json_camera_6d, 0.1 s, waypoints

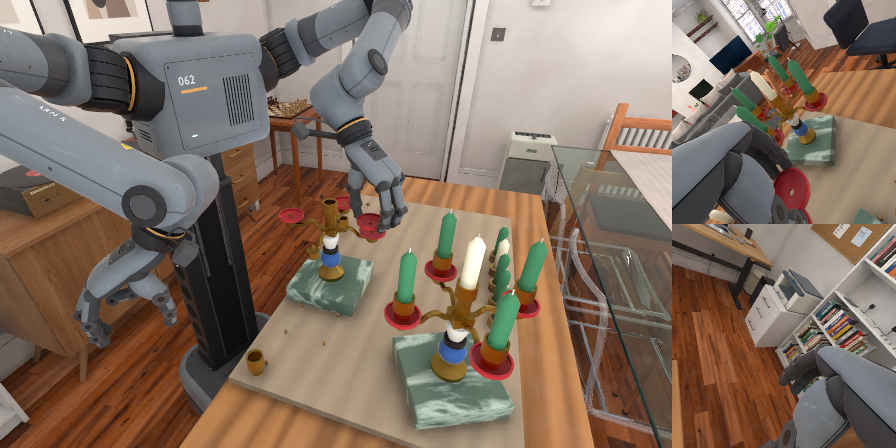R -282 143 511, 1 85 53, -95 17 -26, 69, tips 17 4 124, 27 89 125, 6 89 125, -13 40 67. L 65 -11 645, 1 85 52, -71 -36 61, 44, tips 17 -13 124, 26 -74 125, 6 -74 125, -14 -43 56. Base. Camera 567, -1 -85 -53
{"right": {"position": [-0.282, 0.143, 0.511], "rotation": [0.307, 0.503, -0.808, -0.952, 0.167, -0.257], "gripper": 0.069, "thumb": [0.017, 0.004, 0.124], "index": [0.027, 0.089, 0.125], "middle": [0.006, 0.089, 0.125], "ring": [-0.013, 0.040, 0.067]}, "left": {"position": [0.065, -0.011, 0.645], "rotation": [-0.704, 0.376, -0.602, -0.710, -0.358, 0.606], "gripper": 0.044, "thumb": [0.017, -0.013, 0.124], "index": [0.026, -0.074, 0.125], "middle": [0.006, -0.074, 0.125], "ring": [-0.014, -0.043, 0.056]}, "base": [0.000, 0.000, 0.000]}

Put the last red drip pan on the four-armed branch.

{"right": {"position": [-0.282, 0.142, 0.511], "rotation": [0.300, 0.502, -0.811, -0.954, 0.163, -0.252], "gripper": 0.069, "thumb": [0.016, 0.003, 0.124], "index": [0.027, 0.089, 0.125], "middle": [0.006, 0.089, 0.125], "ring": [-0.013, 0.041, 0.066]}, "left": {"position": [-0.022, -0.002, 0.640], "rotation": [-0.686, 0.390, -0.615, -0.728, -0.350, 0.590], "gripper": 0.029, "thumb": [0.018, -0.031, 0.121], "index": [0.025, -0.066, 0.124], "middle": [0.006, -0.064, 0.122], "ring": [-0.013, -0.042, 0.057]}, "base": [0.000, 0.000, -0.001]}
